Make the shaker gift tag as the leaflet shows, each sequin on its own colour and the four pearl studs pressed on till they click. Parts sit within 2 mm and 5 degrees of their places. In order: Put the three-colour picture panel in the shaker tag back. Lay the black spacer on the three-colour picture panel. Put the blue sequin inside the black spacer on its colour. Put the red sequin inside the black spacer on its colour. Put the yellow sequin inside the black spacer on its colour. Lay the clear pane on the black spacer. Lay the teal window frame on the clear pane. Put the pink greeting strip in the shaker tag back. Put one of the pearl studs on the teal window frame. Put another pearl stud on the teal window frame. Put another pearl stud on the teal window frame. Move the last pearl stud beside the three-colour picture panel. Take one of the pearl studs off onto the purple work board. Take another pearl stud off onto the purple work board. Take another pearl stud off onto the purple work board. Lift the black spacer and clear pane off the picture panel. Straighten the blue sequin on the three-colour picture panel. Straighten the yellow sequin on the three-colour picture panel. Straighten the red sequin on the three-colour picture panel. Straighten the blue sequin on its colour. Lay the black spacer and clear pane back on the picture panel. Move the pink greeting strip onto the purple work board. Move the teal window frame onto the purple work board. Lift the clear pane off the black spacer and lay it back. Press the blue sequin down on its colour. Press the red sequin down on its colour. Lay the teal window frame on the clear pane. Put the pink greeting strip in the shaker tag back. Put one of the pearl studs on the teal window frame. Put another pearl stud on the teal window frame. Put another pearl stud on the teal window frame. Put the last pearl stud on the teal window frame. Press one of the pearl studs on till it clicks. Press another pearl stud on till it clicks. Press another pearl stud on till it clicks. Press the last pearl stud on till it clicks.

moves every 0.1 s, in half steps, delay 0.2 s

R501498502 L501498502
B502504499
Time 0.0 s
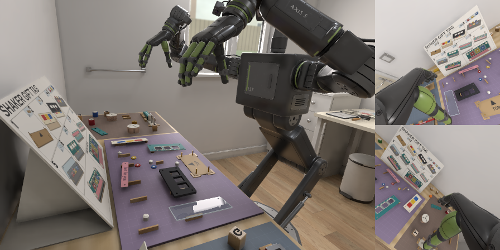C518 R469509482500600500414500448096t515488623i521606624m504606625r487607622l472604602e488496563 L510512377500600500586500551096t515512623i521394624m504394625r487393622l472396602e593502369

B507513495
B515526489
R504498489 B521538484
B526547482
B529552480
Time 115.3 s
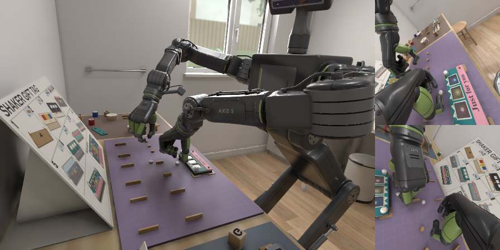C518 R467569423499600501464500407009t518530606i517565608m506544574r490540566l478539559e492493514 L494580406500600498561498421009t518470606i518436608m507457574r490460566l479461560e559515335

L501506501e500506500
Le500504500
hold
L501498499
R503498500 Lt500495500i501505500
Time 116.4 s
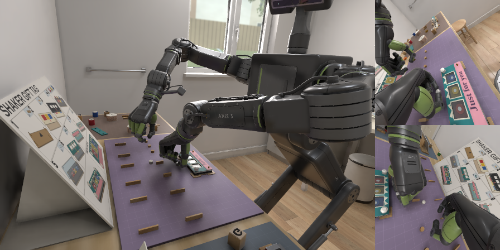C518 R467569423499600501464500407009t518530606i517565608m506544574r490540566l478539559e492493514 L494584406499600497561498421002t518466607i518442608m507456574r490460566l479461560e559517335

L501496501l501500497
R503498497 L501492501t500497499i500503499m500500497r500500497
R507504490 L503486500t500497499i500505498m500500497r500500497l501499497
R513510476 L503482500t500496499i501506498m500500497
R522520455 L503476500t500495497i501506497m500500497r500500497l500500498
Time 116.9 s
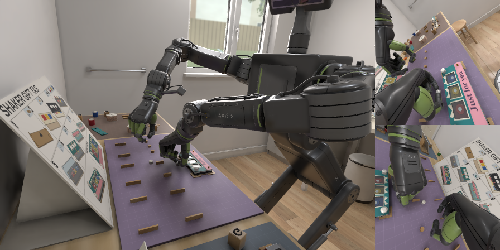C518 R467570422499600501464500407009t518530606i517565608m506544574r490540566l478539559e492493514 L494583406499600497561498421002t518466606i519443608m507456571r490460563l479461557e559517335

R529528436 L504472499t500493497i501507497m500500497r500499497l500500498
R526524445 L514470494500496500500
R518516465 L527472490500492500500m500500497r500499498l500499498
R508508486 L552474481500484500500e541474470
R506508497e500502492 L573482474501476499500m500499497r500499498l500499498
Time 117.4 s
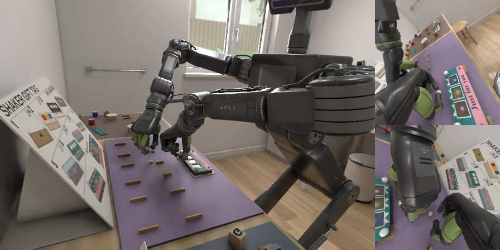C518 R472575411499600501464501407009t518530606i517565608m506544574r490540566l478539559e489495502 L495577406499600497562498422002t518466607i518443608m507456567r490459559l479460554e560514334

R503504503 L586492470503474500500
L580500470503474500500
R501504501 L562512477501480499500r499499499l500499499
L538512487501488499500
L518512496
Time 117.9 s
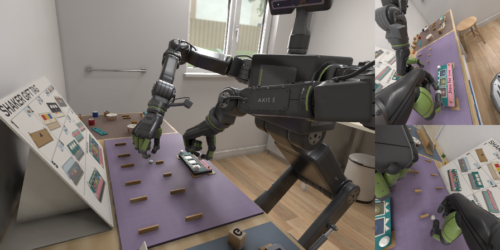C518 R473577409499600501464500407009t518530606i517565608m506544574r490540566l478539559e489496500 L513574399499600498576500435002t517466607i518443608m507455563r490458556l478459551e576510324

L506508500
L500504503499500499500
L501502501
L501500501
hold
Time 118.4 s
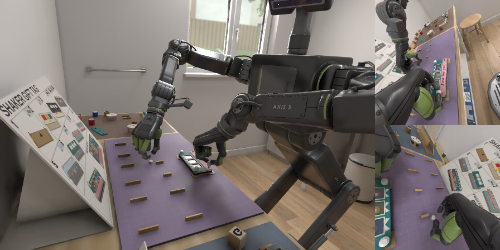C518 R473578409499600501464500407009t518530606i517565608m506544574r490540566l478539559e489496500 L518577397500600499580499440002t517466607i518443608m507455563r490457556l478458551e580512322

hold
L501500501
L501502504
L501504504
L503506503
hold
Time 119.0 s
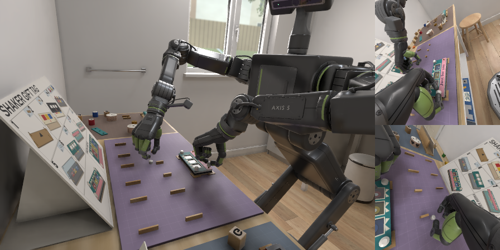C518 R473578409499600501464500407009t518530606i517565608m506544574r490540566l478539559e489496500 L518578398500600499580499440002t517466607i518443608m507455563r490457556l478458551e580512322

L501502501
hold
L501500501
hold
hold
R501506501
